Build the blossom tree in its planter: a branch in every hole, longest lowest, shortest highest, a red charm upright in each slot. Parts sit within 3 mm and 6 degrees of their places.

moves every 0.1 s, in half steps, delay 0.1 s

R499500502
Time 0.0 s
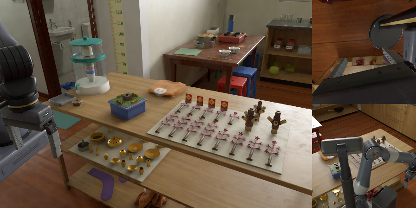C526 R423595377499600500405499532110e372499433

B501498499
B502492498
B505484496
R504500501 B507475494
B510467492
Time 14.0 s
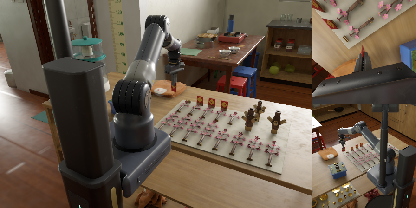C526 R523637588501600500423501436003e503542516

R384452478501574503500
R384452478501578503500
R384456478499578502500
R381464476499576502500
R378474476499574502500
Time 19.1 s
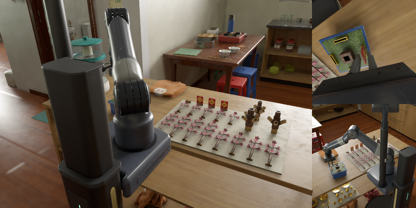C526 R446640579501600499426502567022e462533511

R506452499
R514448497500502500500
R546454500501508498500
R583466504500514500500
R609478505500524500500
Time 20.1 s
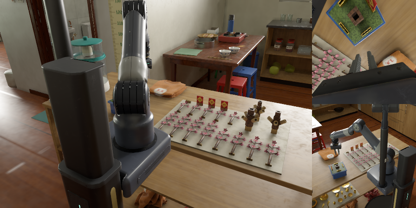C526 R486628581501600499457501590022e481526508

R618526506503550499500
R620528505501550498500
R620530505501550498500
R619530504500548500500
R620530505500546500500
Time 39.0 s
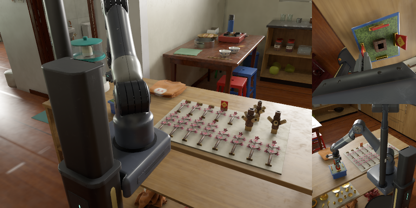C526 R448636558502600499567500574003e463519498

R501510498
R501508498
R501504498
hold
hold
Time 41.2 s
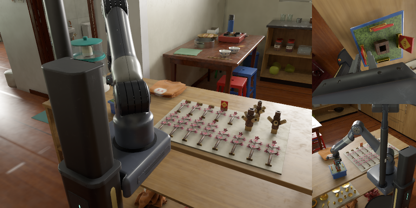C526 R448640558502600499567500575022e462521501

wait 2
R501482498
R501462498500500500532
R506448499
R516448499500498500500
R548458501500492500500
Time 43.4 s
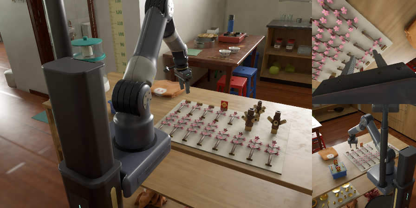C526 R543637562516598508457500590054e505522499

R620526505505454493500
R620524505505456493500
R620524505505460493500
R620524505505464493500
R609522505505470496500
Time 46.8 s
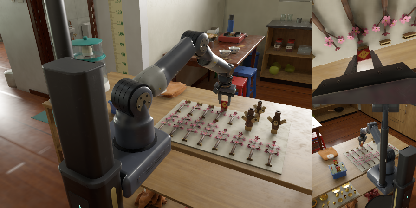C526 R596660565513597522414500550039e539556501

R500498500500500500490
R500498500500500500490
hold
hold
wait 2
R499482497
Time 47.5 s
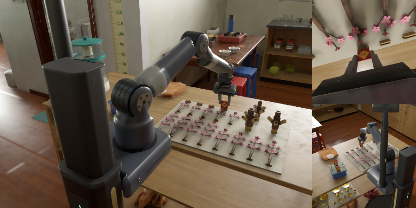C526 R596660565513597522414500550039e539557502

R499466497
R499452497
R492446497500498500500
R468448497500494500500
R437458496500490500500
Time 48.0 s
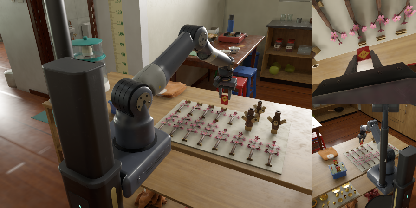C526 R595649565513597522413500549039e537550500

R406462496500482500500
R382464494500476500500
R372466492500468500500
R369468492499458502500
R366470493499454502500
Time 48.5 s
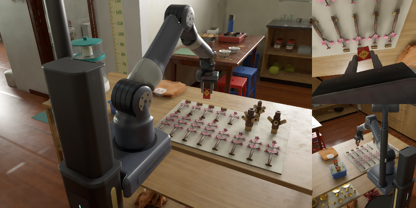C526 R566639564508596525404501528039e523531497

R366470493499452502500
R369470492499448502500
R366472493500446500500
R366474493500448500500
R365476492499448502500
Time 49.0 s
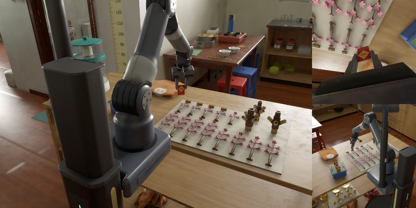C526 R533632563497597525401501486039e507517493

R368480491499450502500
R365486492501452503500
R365492492501456503500
R366498493499460502500
R374504493500466500500
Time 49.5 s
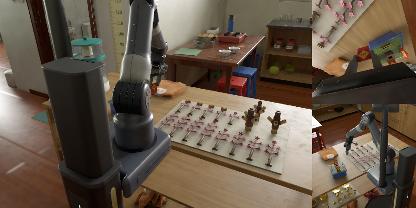C526 R493628560485597520420500440039e491511490

R384508492500472500500
R417510494501480503500
R445510496501488503500
R475504497
hold
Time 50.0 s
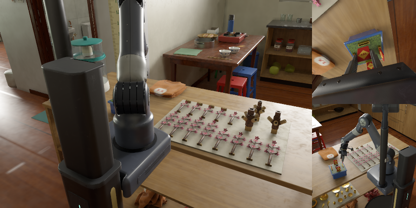C526 R469630559481597517433500426039e480511491

R501498498500500500500
hold
R501502498
R501516498
R498528499498500499500
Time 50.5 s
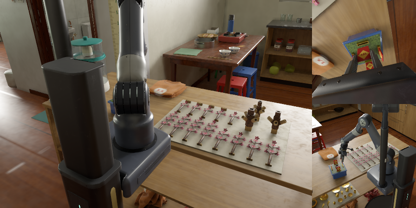C526 R468631559481597517433500425039e479511492

R498526499
R501514498
R502510497
R501510498
R501508498
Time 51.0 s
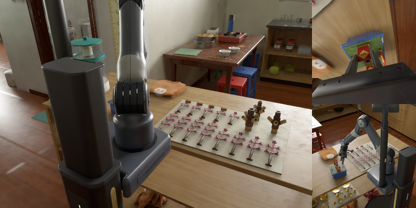C526 R468637559481597516433500425039e479514495

R501506498
R501504496
hold
hold
hold
hold
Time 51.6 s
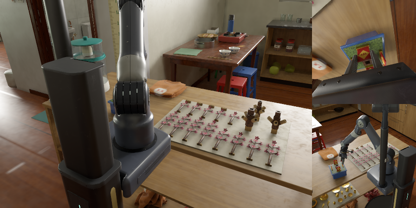C526 R468638559481597516433500425039e479515496

hold
R503498499
R504498498
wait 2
R501504498
R501510498
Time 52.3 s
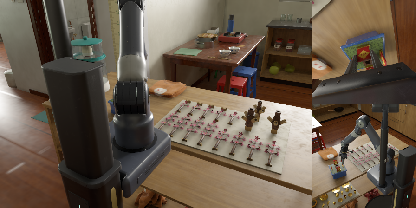C526 R468638559481597516433500425039e479515496

R501512498
R501510498
hold
hold
R501498498
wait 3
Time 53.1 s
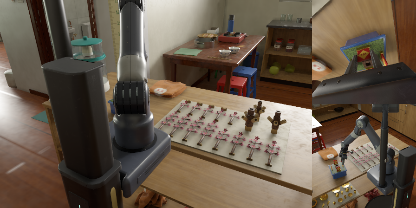C526 R468640559481597516433499425039e479516498

R501498498500500500515
hold
hold
hold
hold
hold
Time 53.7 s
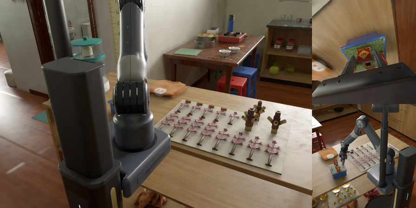C526 R468640559481597516433499425054e479516498

R505482493
R510464490502500501492
R515452489
R522448486500500500500
R549458478498500499500
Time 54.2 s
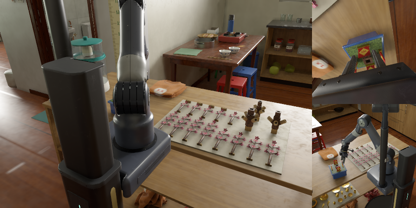C526 R470634558481597517433500426046e480513493

R580470473498498499500
R602476468498498496500
R613478464498496496500
R617486461496496495500
R621494459496496495500
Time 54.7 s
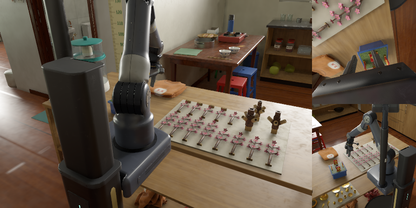C526 R492625551482597515435500424046e489507484

R619498461495494494500
R621502462495494494500
R621504462496494492500
R619506461496494492500
R619506461496494492500
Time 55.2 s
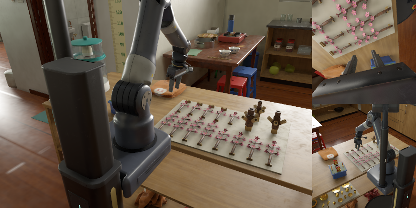C526 R522625541486598511438499421046e503508481

R618508463496494492500
R621510462494494491500
R619512461494494491500
R621512462496494492500
R621512462496494492500
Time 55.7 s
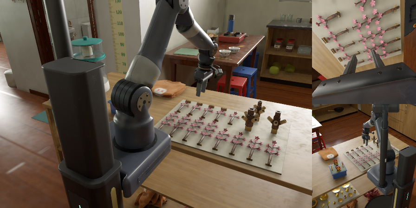C526 R558627529492600505443500418046e518514480

R617514464496494492500
R618514463497496493500
R617516461496496495500
R615518463497496493500
R609518466499496494500
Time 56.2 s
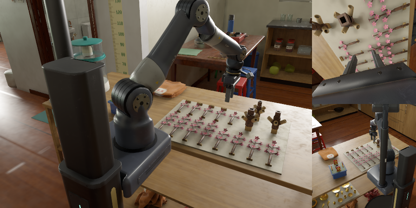C526 R591631519497600501448499415046e535525478

R596516469498496496500
R572512477498498496500
R545508485
R520502492
hold
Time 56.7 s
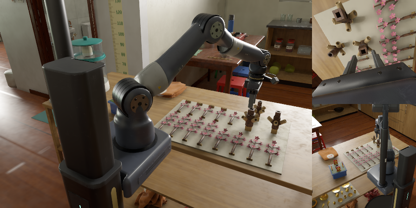C526 R614635512499600500450499414046e547538476

hold
hold
hold
R497498501
R494498501
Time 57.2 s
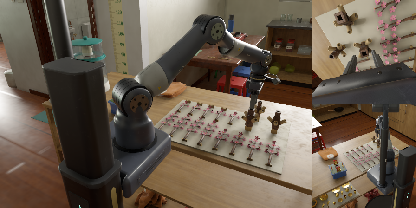C526 R615636512500600500450500414046e548538476

hold
hold
hold
R498512499
R498524499
R497530501
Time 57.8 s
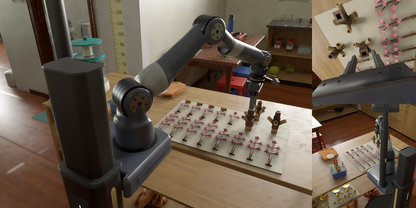C526 R614637512500600500450500414046e548539476

R497532501
R497530498
R498524499
R498512499
hold
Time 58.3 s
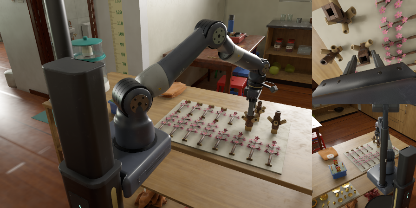C526 R614646512500600500450500414046e550543478

R498498499
R498498499500500500460
R498498499500500500460
R498498499500500500460
R498498499500500500464
hold
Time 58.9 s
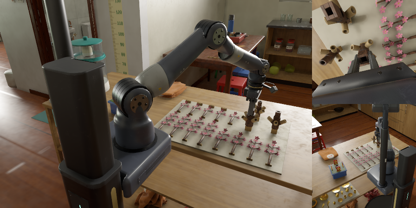C526 R614646512500600500450499414027e550543478

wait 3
R498484499
R498470499
R498462499
R498462499
R500452500
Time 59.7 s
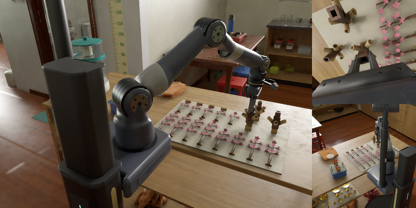C526 R614641512500600500450499414027e549540477

R496446499
R474452506
R447462517
R418466531
R396470538500502500500
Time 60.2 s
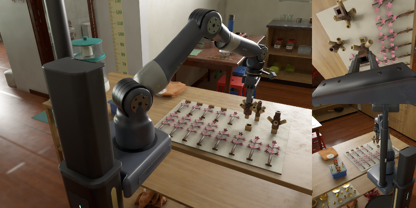C526 R608629514500600500450500414027e543532476

R384470541500504500500
R384470541
R384470541501504503500
R384470541501506503500
R387470541
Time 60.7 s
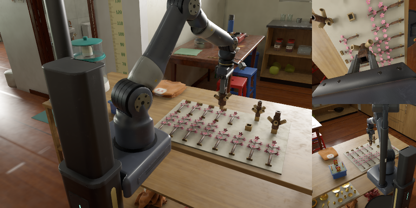C526 R578621526500600500447500415027e524517479

R384468541500504500500
R384468541500506500500
R387470541501506503500
R384468541501506503500
R387468541
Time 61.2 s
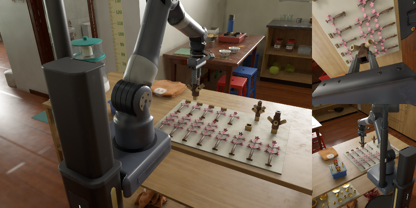C526 R549614536500600499443500418027e506508479

R387472541502504501500
R386474542502506501500
R386476542499506502500
R384480541499506502500
R386486542502504501500
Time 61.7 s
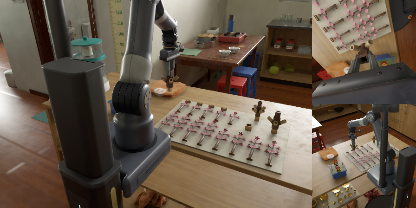C526 R514606550500600499439500421027e492505479

R386492542502504501500
R383498543502504501500
R383504543501504503500
R384510541499504502500
R386516542500504500500
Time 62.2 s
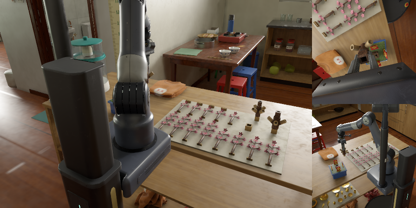C526 R485604561500600500436500423027e480508486

R393524538
R407526533501502503500
R431522525
R458516515
R481508506
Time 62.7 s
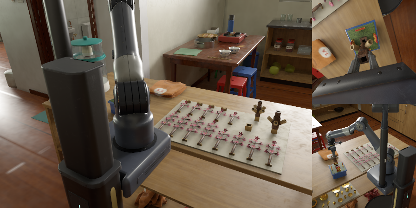C526 R455611572500600499433500425027e469516496

hold
hold
hold
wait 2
R505498496
hold
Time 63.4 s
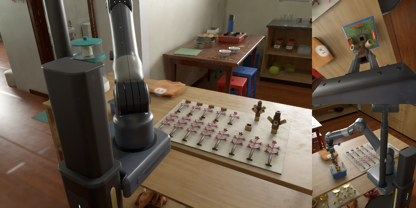C526 R452612573500600500433500425027e468517498

hold
hold
R510506490501500498500
R521516480
R525520478
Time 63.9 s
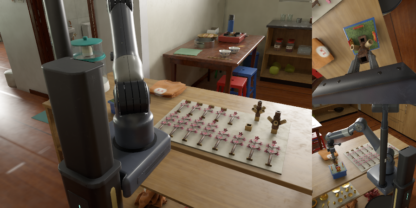C526 R454613572500600500434500425027e468517497

R523518482
R514516487
R503512495
R501512496
R499510497
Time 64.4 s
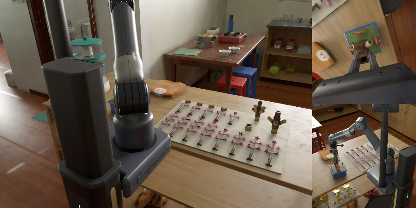C526 R458618569500600500434500425027e470516497

R501510498
R501510498
R501512498
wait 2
R501498498502500501500
R500486500
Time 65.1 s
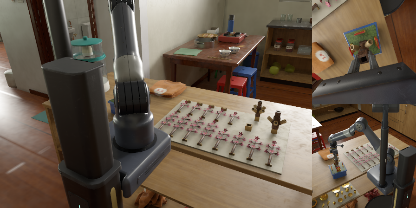C526 R458619569501600500434500425027e469516497

R494472505
R485466511
R480470515
R481478516
R489488509
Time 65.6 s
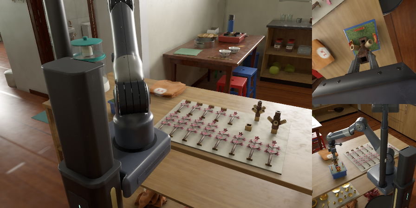C526 R455613571500600500433501425027e468516497

R496494502
hold
hold
R511508491
R520518482
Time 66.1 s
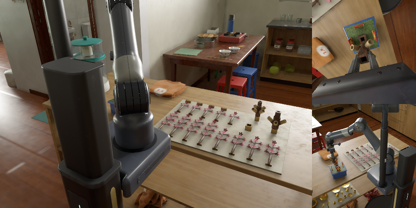C526 R453612573500600501433501425027e468517497

R522520479
R521518480
R514514487500502500500
R506512495
R501512498
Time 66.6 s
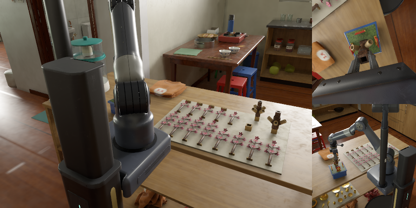C526 R458618569500600501433500426027e470515496

R501510498
R499510497
R499508497
R502504497
R502500497
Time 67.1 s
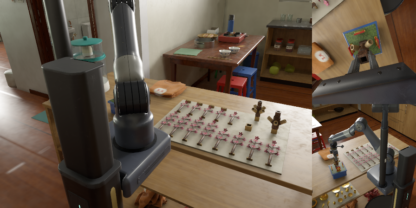C526 R458621569500600501433500426027e470517497

hold
hold
R501506498
R501514498
R501518498
R502516497
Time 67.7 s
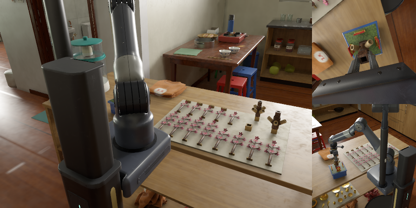C526 R458623569500600501433500426027e469517498

R502514497
R504510498
R503504499
hold
hold
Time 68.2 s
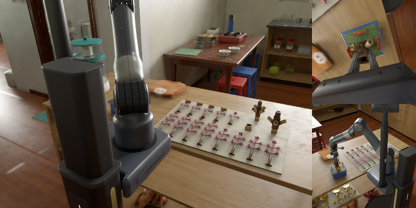C526 R458626569499600501433500426027e469518500

R501498498500500500500
hold
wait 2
R501498498500500500519
hold
hold
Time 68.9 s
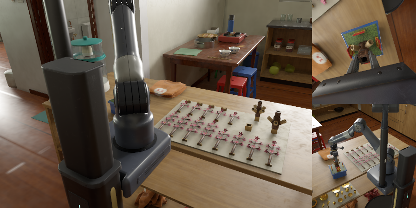C526 R458626569499600500433500426035e469519500

hold
hold
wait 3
R502480497
R503460495501500498479
R507448493503498499500
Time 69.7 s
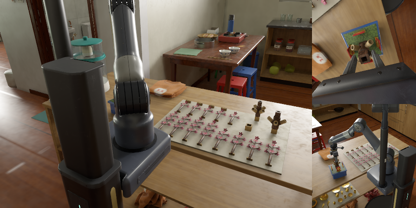C526 R458624569500600500433500426046e469518499

R514446483501492503500
R538454458500474507500
R562470438502454511500
R568502430502438518500
R563532430500426522500
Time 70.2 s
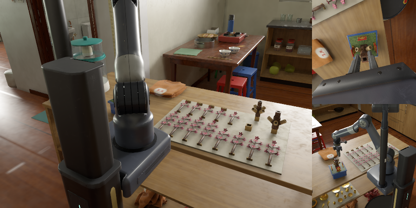C526 R464613563496600501444499417025e475509488

R560550434495420521500
R560556434494416520500
R558560433489418519500
R561564430487418518500
R566570429485420514500
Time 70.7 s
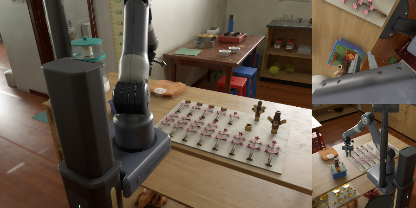C526 R483625542478596484522489403025e487511490

R570576427485422511500
R568580430484430509500
R562576438487442505500
R547560453491460503500
R530538470494478501500
